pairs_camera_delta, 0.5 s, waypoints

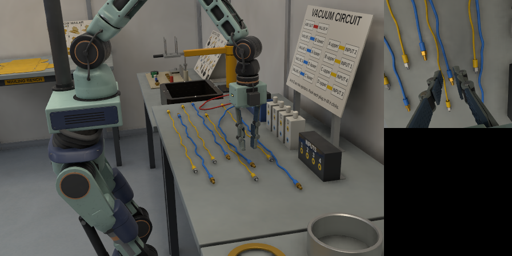R 168 42 1320, 5 94 34, 96 -14 26, 25. Base. Camera 564, -5 -94 -34

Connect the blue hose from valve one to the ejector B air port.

position x=+1 y=+37 z=+22 rotation rx=+0.1 ry=+0.1 rz=-0.3 grip=-15 | base forward=+0 left=+0 turn_left=+0.0
